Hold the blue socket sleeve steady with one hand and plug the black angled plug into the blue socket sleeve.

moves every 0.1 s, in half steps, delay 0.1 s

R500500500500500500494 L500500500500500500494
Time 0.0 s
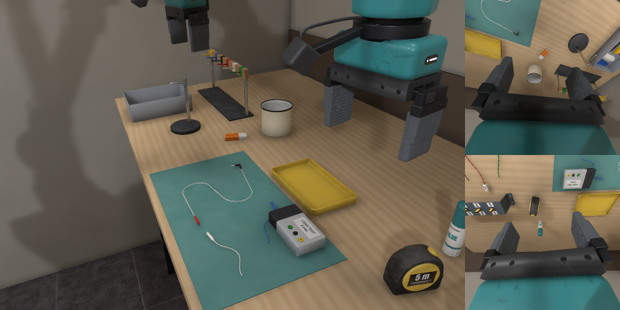C530 R537548339500600500447500585094 L473541442501600500447500585094

R496504507500506500500 L503506499500506500500
R490510520500516500486 L511516496500518500486
R485514530501524498500 L516526495500528500500
R481518538501530498492 L517532493501534498492
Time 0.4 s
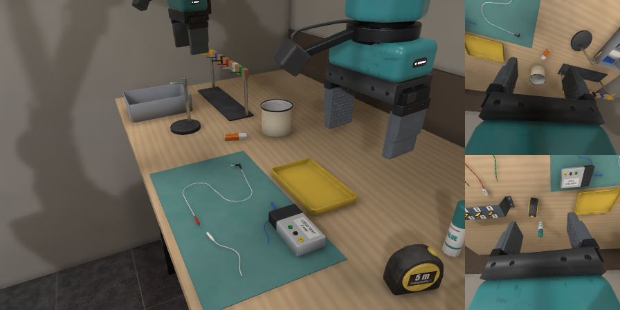C530 R535550343500600501457500590079 L476545441501600500458500591080

R480520539501532498500 L517532493501536498500
R480522539501532498492 L519534494501536498492
R480520539501532498500 L517534493499536497500
R481522538500532500492 L516534495498536499492
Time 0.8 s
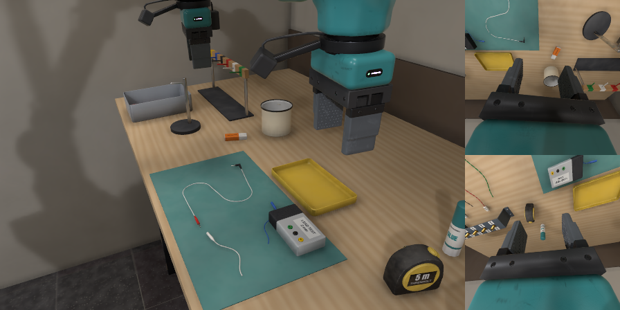C530 R531554350501600501477500597063 L479551440502600500481500598064

R481524538500532500500 L517534493500536500500
R481524538501532498492 L517536493501534498491
R481524538501532498500 L514534494501534498500
R481526538501532498492 L516536495498536499492
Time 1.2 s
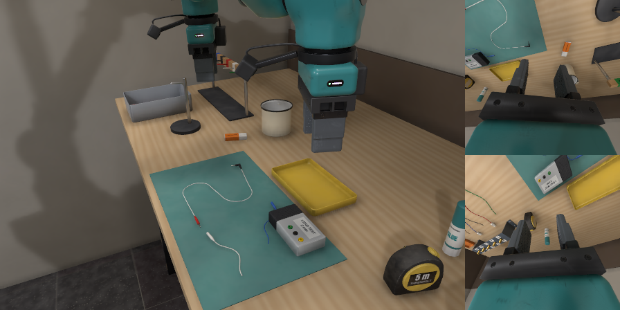C530 R526559360502600500505500600047 L483560439503600500511500599047

R482526536501532498500 L514536494498536499500
R483526534501532498492 L513534495501536498492
R482530536500532500500 L514536494501536498500
R483530534498532499491 L513536495499536497492
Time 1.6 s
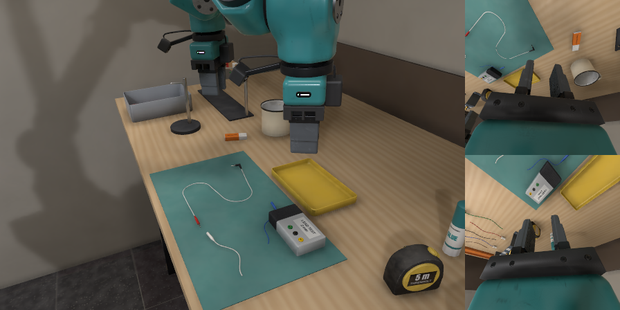C530 R523565367503600499527500596031 L486567437503600499536500593031

R484532532499532497500 L513536495498536499500
R485532530501530498492 L512536495498536499492
R485534530500530500500 L512536495499536497500
R485536530498532499500 L511538496501536498500
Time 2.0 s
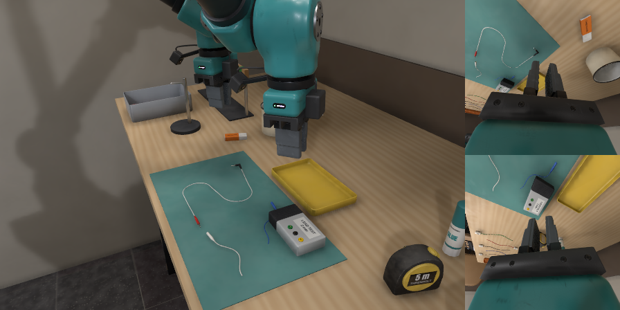C530 R519573374504600498552500585014 L489576436504600496563500578015

R485538526499532497500 L509536496500534500500
R488538523501532498500 L509536496498534499500
R489542521500532500500 L509538496498536499500
R490542520500532500500 L506538496498536499497
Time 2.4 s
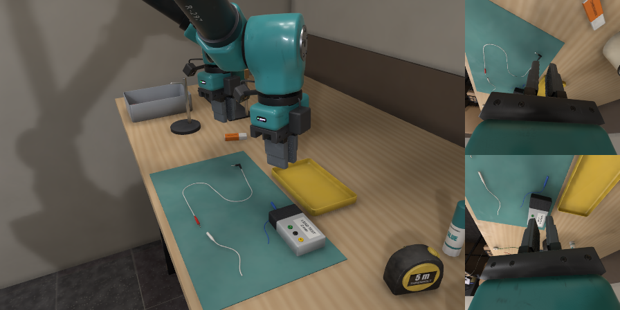C530 R516582380504600496572500570014 L491584435503600495582500558015

R491544518498532499500 L504538497498536499500
R493544514498532499500 L503538499498536499500
R495546511501530498500 L503538499498534499500
R496540507501528498500 L503532499500530500500
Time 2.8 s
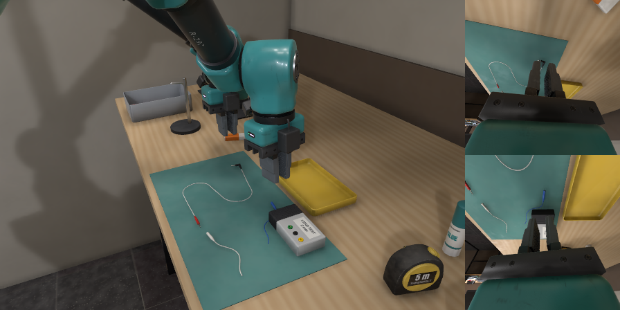C530 R514590383503600494585500553014 L492592435502600493593501536012

R496534503500522500500 L501526498500524500500
R500522500500516500500 L501520498500518500500
R500512500500508500500 L500510500500510500500
hold
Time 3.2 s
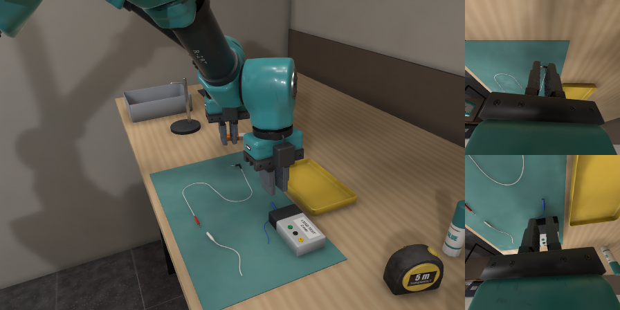C530 R514597384503600494592500539014 L492597435501600493598501520012

hold
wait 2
R502512501
R504524500
R504532500
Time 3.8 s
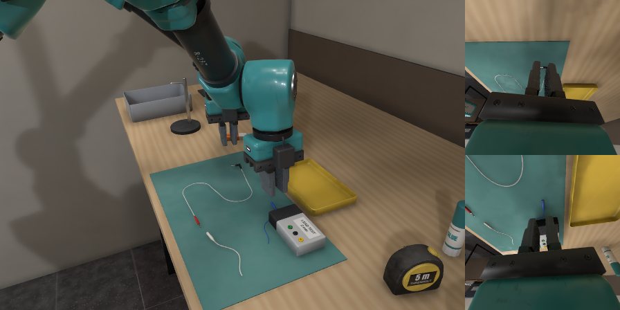C530 R514599384503600494592500539014 L492597435501600493598501520012

R504534500
R503538499
R503536499
R500524500
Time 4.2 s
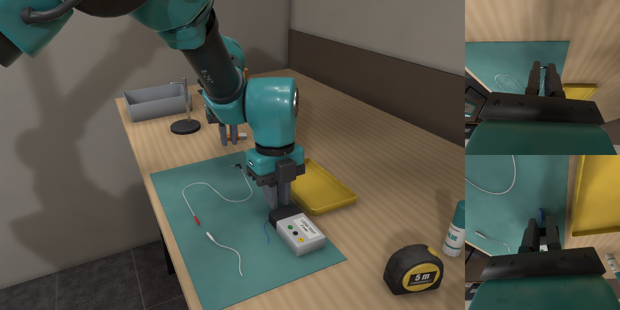C530 R515605383503600494592500539014 L492597435501600493598501520012

R500512500
R500504500
R500502500500500500497
hold
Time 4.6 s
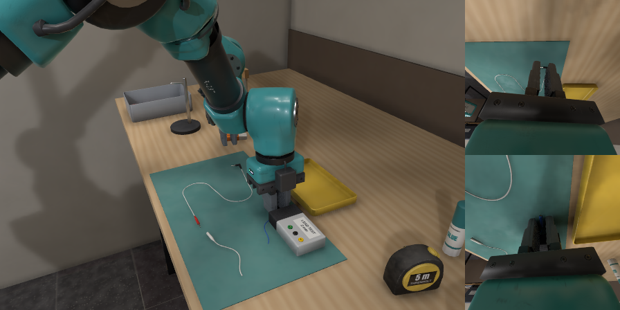C530 R515609383503600494592500539014 L492597435501600493598501520012

hold
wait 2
R502502496
R504500496498500499488
R504500496
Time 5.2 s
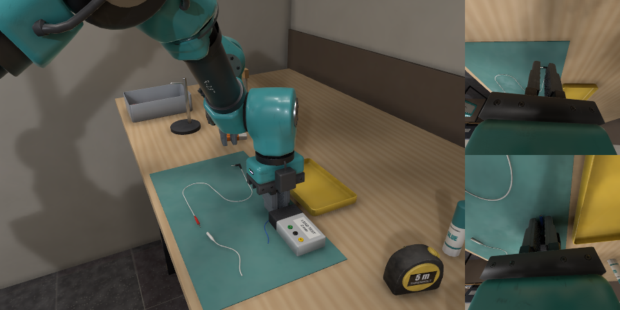C530 R515609383503600494592500539012 L492597435501600493598501520012

hold
hold
hold
hold
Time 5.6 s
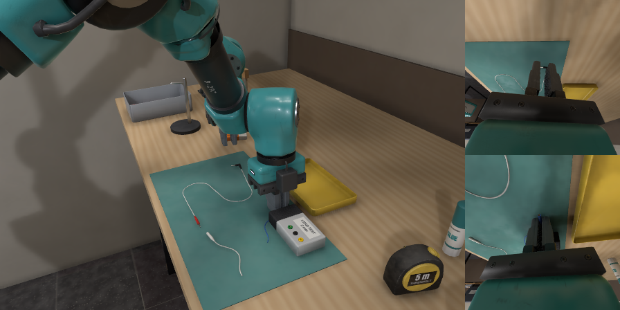C530 R515609383503600493592500539004 L492597435501600493598501520012

R498492504 L495500511
R496482507 L488500519
R499470502 L485500526
R502464496499502502500 L484500528
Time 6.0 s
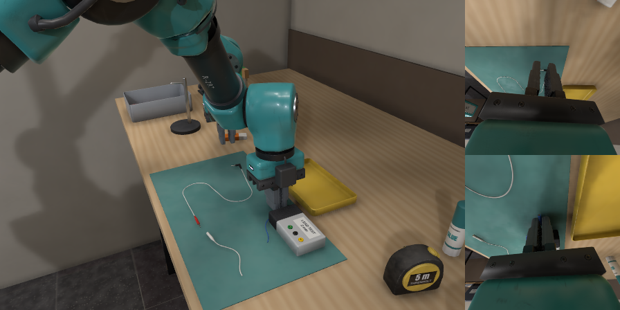C530 R515605383503600493592500539004 L490597438501600493598501520012

R496472504498508508500 L481500529
R490484515495514515500 L483502525
R489488513491520522500 L488506514
R491484504491524527500 L494508499
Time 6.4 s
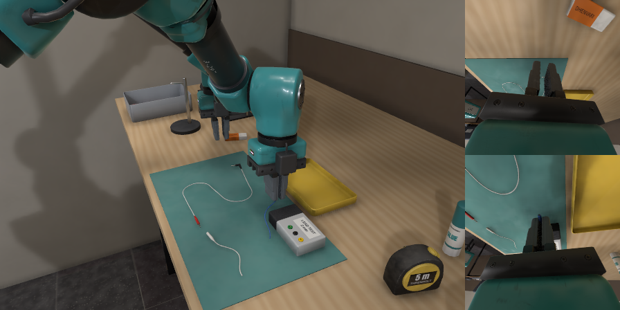C530 R514601385494599490595509532004 L487597443501600493598500520012

R494484499495524529500 L504508484
R493484501495526529500 L512506475
R491486500495526529500 L515504470
R491484500497524530500 L514504471
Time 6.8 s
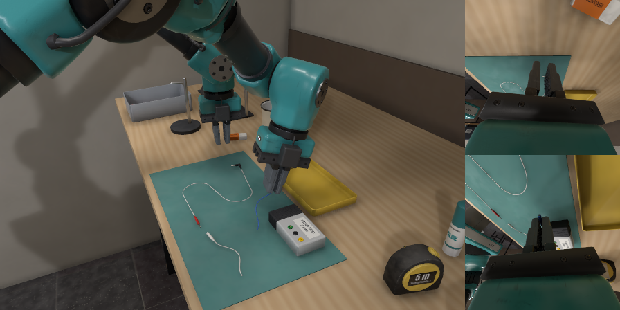C530 R512597385471595489595530512004 L488599439501600493598501520012

R492484503499524529500 L514502471
R491486504501526530500 L513502473
R489486504501526530500 L514504476
R488486505503526530500 L514504476
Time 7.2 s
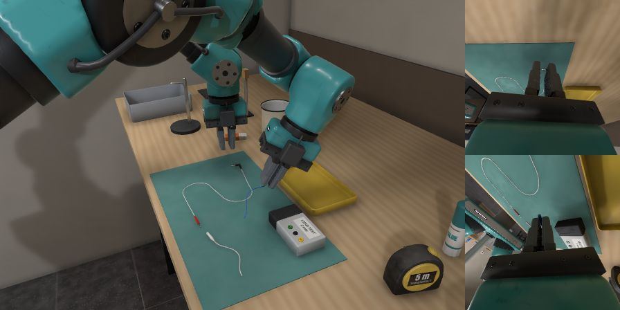C530 R510593386447585497585553492004 L492600433501600493598501520012

R487486507504526529500 L512502475
R488488505506526528500 L512502477
R487490509508526529500 L511504479
R484490510508524529500 L512502479
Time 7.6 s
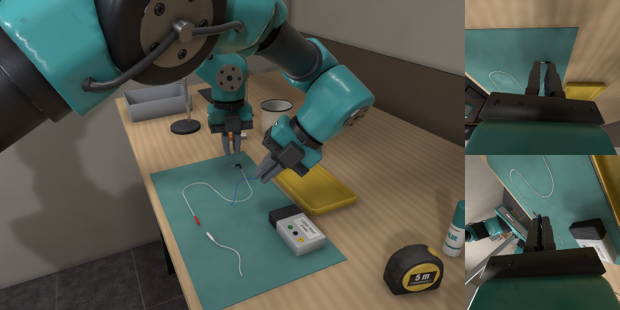C530 R507590388433573511571568481004 L494600428501600493598501520012

R484492510511524528500 L512502481
R484492510512526526500 L509502482
R486494511512526526500 L508502484
R483494512514526525500 L508500484
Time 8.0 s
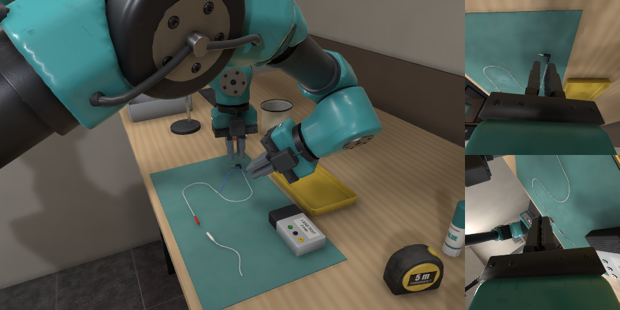C530 R503588390422554532548584475004 L496601423501600493598501520012

R482496513516526526500 L506502487
R485496513517526524500 L506502487
R485498513516524521500 L504502491
R487498509513520518500 L504500493
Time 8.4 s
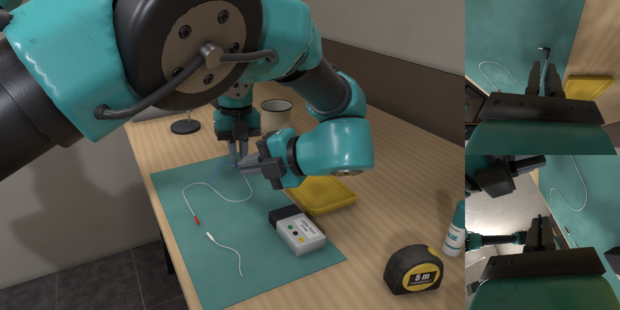C530 R500588393422537550529593478004 L498601421501600493598501520012

R489500508511514514500 L502500496
R496500504507510508500 L504500497
R497500501503506504500
R500500500502502501500
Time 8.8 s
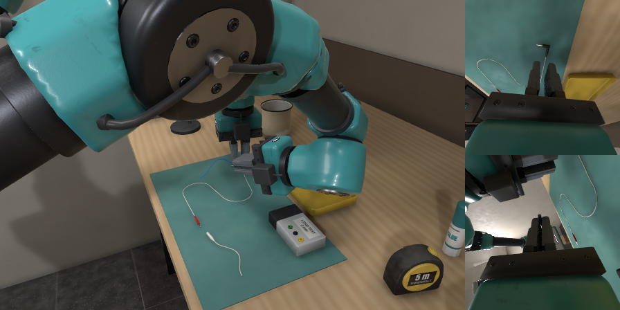C530 R498587394425526560519596482004 L498601420501600493598501520012

hold
R500500500
hold
hold
L502510505
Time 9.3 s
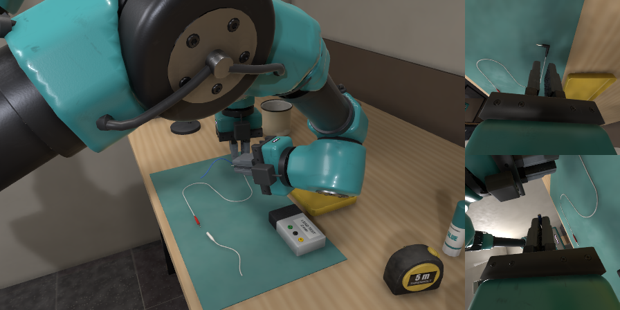C530 R498587394425526561519597482004 L498601420501600493598501520012

L506522510500498500500
L505534507500496500500
L502536501501496498500
L500528500
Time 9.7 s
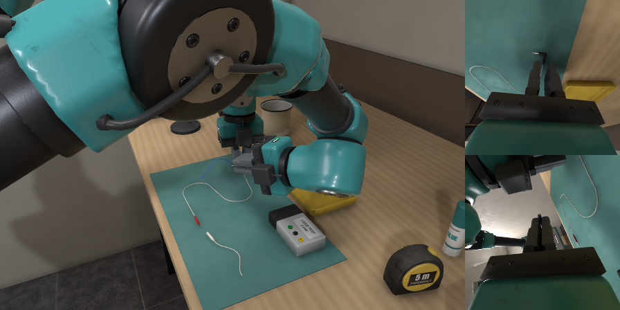C530 R498587394425526561519597482004 L499606421501600493598500522012

L502514501500498500500
hold
hold
L499504502
L497502501500500500489
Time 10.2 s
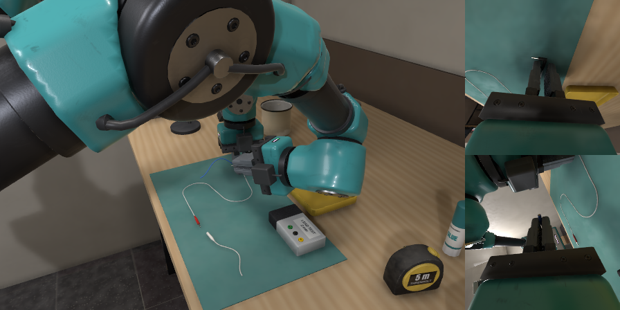C530 R498587394425526561519597482004 L499609421501600493597500523012

hold
hold
L499500502
hold
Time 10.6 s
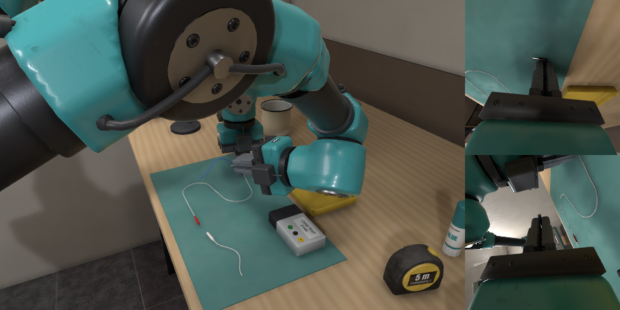C530 R498587394425526561519597482004 L499609422502600493597500523004

hold
hold
L500492500
L500482500498500499500
L501476498490496497500
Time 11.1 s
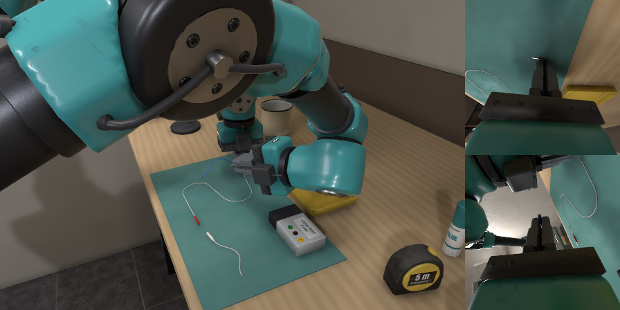C530 R498587394425526561519597482004 L499607422502600493597500523004

L503472499484492496500
L507466499477486493500
L508460497470484492500
L513458493469482491500
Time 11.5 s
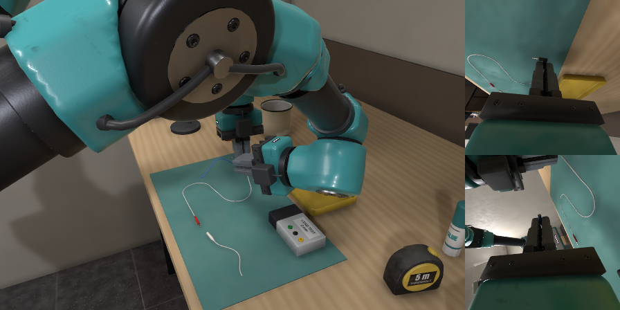C530 R498587394425526561519597482004 L500601421507598480595500531004

L515458487470482489500
L518462487470484488500
L519466485470484488500
L521470481470482485500
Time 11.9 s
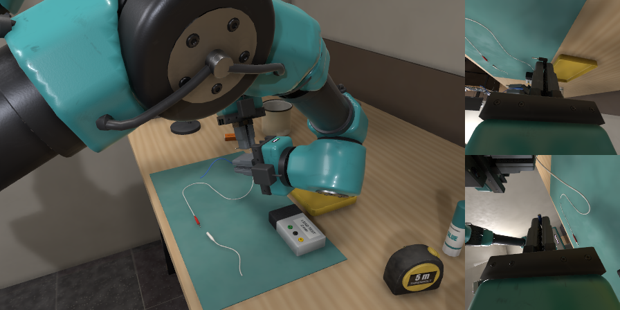C530 R498587394425526561519597482004 L504591418521588458590500544004

L520474478472482484500
L521476477472482484500
L519480476470482483500
L517484475473484482500
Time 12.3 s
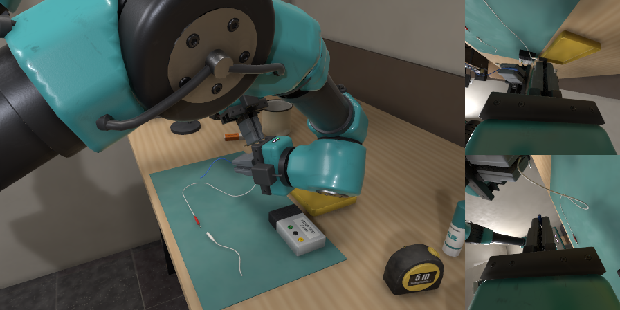C530 R498587394425526561519597482004 L508586414536576446584500555004

L516486472474484480500
L512488470474482480500
L508492470474482480500
L501494471477484479500
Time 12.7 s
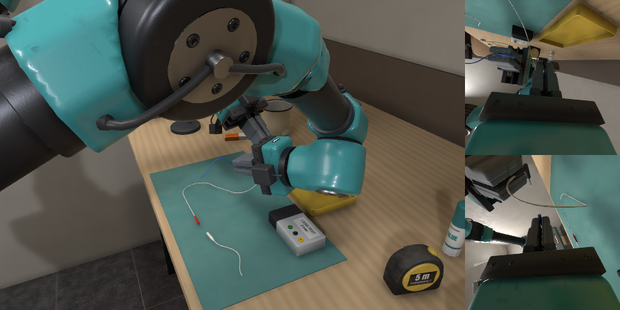C530 R498587394425526561519597482004 L511583408553558439576500566004

L495496475480486481500
L490496484487490487500
L491498491493494492500
L495500497496498496500
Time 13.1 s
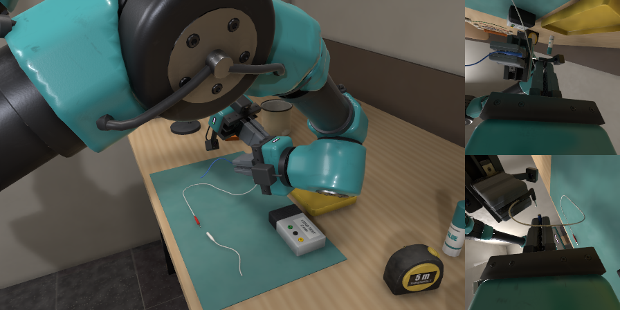C530 R498587394425526561519597482004 L510582403566543438569500573004

hold
hold
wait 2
L498500495
L496500494
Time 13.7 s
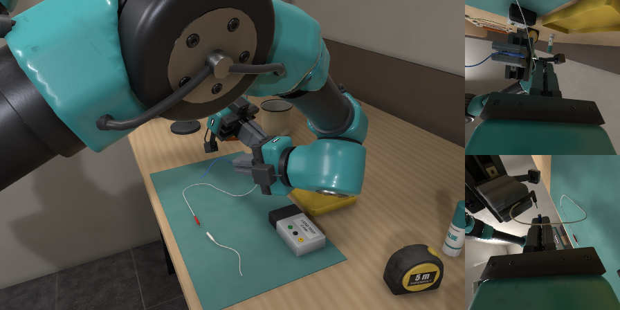C530 R498587394425526561519597482004 L510582403566542438569500573004

L496500494
L496502494
L496500494
L497500496
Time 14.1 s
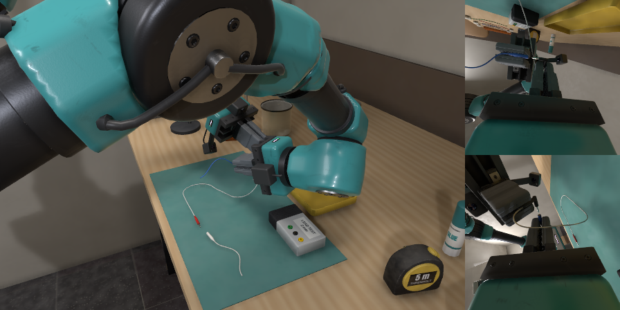C530 R498587394425526561519597482004 L509582402566542438569500573004

hold
hold
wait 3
L500500500499498502500
hold
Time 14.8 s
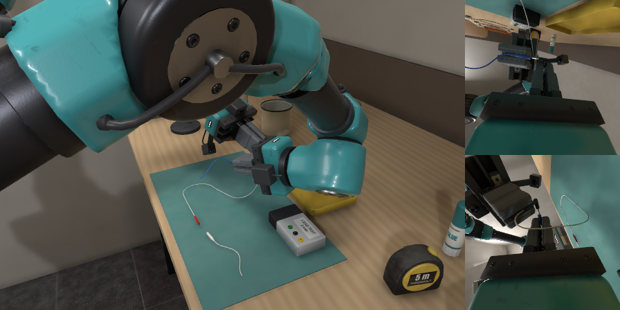C530 R498587394425526561519597482004 L509582401566542438569500573004

L498498499500500500500
hold
L496500498
hold
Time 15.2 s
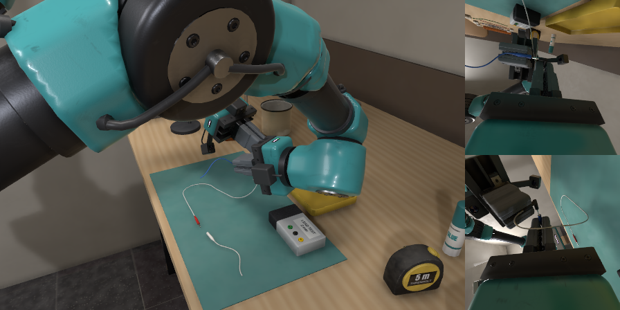C530 R498587394425526561519597482004 L509582401566542438568500573004

L497500496
L497500496
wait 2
L497500496499500502500
L494500495
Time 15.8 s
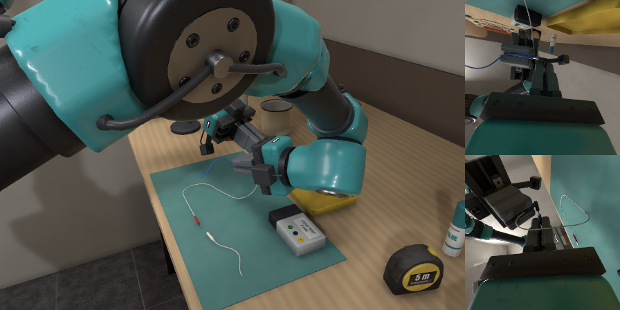C530 R498587394425526560519597482004 L508582400566542438568500573004

L495500493497500501500
L495500493
L493500492
L491500491
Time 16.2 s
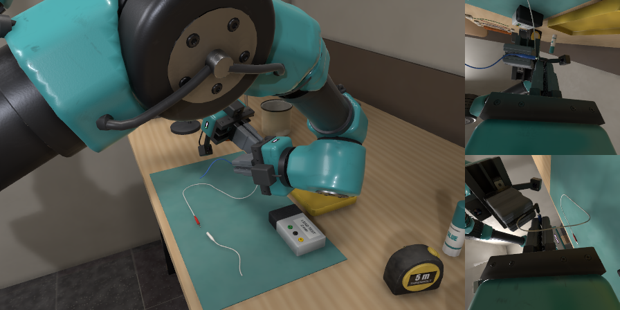C530 R498587394424526560519597482004 L507582400566542438568501574004

L491500491
L492500489
L493500492
hold
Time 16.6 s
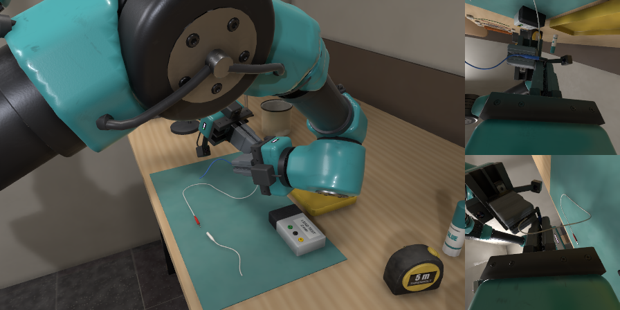C530 R497587394424526560519597482004 L506582399567542438568500574004

L499500497
L502500501
L504500502500502500500
L504500502
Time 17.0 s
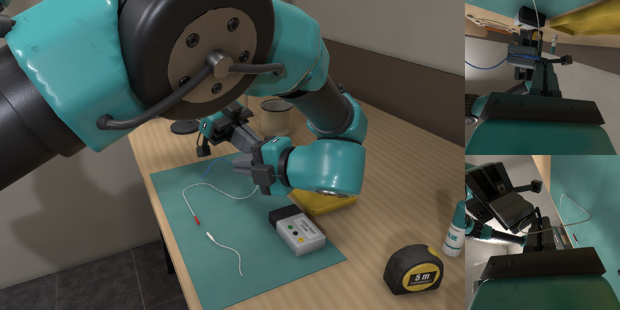C530 R498587394424526560519597482004 L506582399566542438568501573004

hold
hold
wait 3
R500500500500500500512
hold
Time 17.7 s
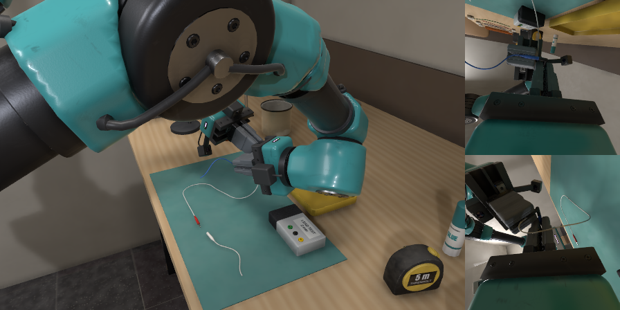C530 R498587394425526561519597482004 L507582399566542438568501573004

hold
hold
R502500496
R506498492
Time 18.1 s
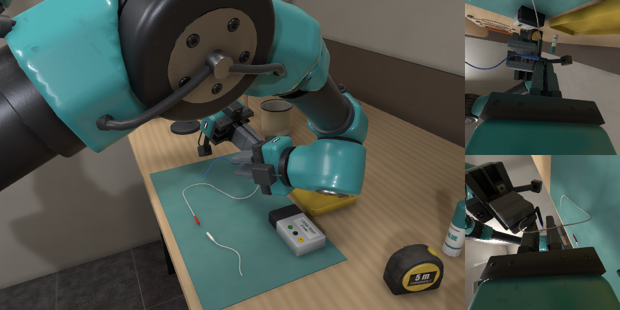C530 R498587394425526561519597482016 L507582399566542438568501573004

R514494485
R522490478
R527488473500500500513 L501506498506500505500
R529488474 L502518496516500517500
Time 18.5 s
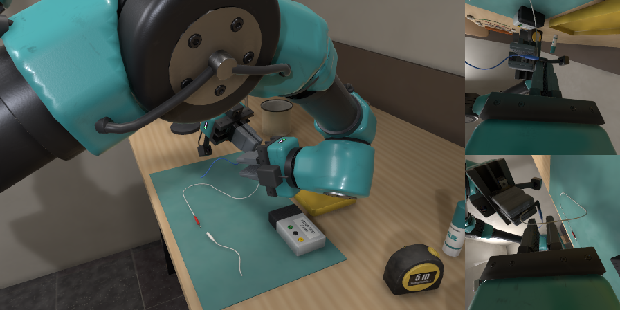C530 R502586390425526561519597482016 L507583399566543438568501573004

R528488476500500500525 L502526496522500524500
R527484478 L502528496523500525500
R524480478500500500521 L502528496526500524500
R524478478 L503528495526500524500
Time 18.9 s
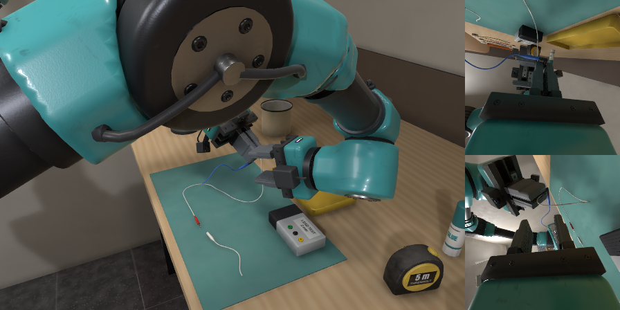C530 R507583386425526560519597482042 L507587398558559444569501573004

R522476478500500500519 L502528496525500526500
R520474478 L502530496525498526500
R519472480500500500518 L504530497525498526500
R519472480 L504530497525500526500
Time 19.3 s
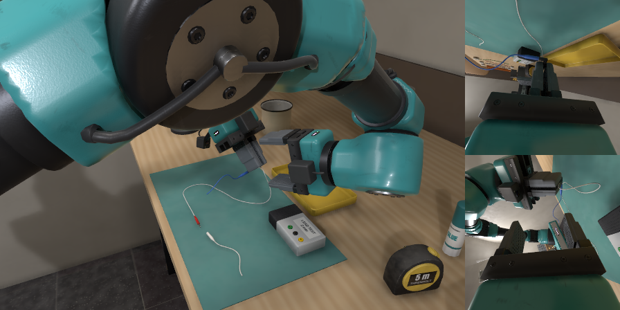C530 R512578381425526561519597482070 L508593398545578457568501573004

R517472479500500500515 L501530498525500526500
R516470481 L501530498526500524500
R515468483 L501530498526500524500
R513466482 L501530498525500526500
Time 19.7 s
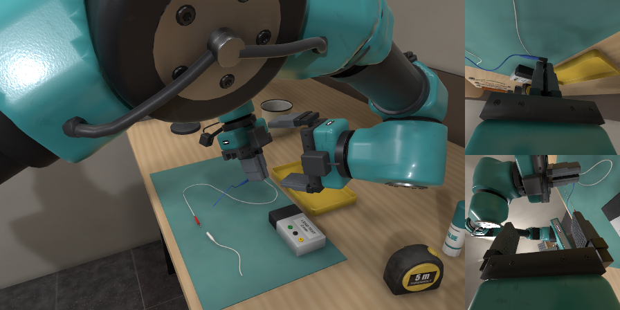C530 R516570376425526561519597482094 L508600397526593475569500573004

R512468484 L500530500524500523500
R511472487 L500526500523500521500
R507478490 L500520500518500518500
R504484491 L500514500512500512500
